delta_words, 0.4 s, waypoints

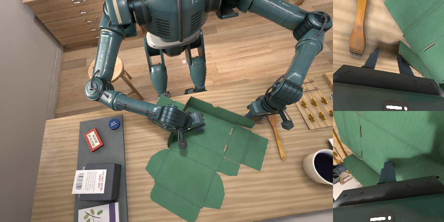R 85 664 202, 57 82 4, -81 57 -15, 0. L 304 665 244, -7 100 0, -99 -7 -15, 50. Base. Camera 680, -8 91 40, 100 9 0

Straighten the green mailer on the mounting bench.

R right 5 up 13 near 1 tipaway 1 ccw 1 tipleft 1 open 1 L left 3 up 46 near 5 tipleft 1 close 40 B500500500
